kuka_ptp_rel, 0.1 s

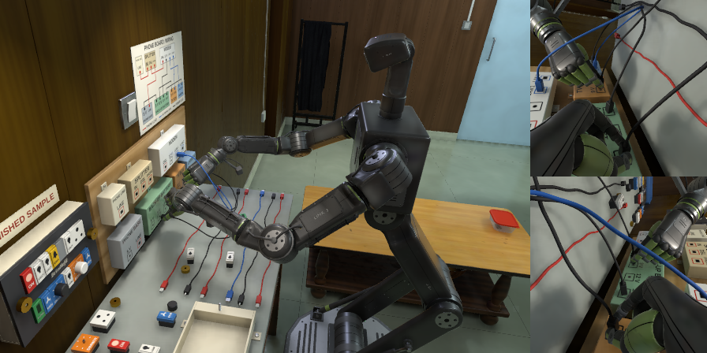R joints 53 21 -48 68 67 -43 -83, 678 -70 89, 73 2 -68, -1 100 1, 1, tips 16 36 124, 16 59 126, 7 44 64, -10 42 57, -22 42 52. L joints 51 22 -41 67 71 -49 -89, 677 109 85, 69 -3 -72, 1 100 -3, 3, tips 16 -34 124, 16 -58 126, 7 -45 64, -10 -43 57, -22 -41 52. Torso joints 420. Base. Camera 215 1097 794, 13 -88 -46, -98 -17 5

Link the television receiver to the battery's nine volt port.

R: PTP_REL {A1 -1.76, A2 0.70, A3 0.10, A4 1.99, A5 -1.76, A6 3.30, A7 -0.80}
R: GRIP(0.4)
R: SET_ring({ring_x -0.1, ring_y 0.9, ring_z -0.4})
L: PTP_REL {A1 -1.98, A2 0.60, A3 0.41, A4 2.08, A5 -0.86, A6 3.23, A7 -1.64}
L: GRIP(0.0)
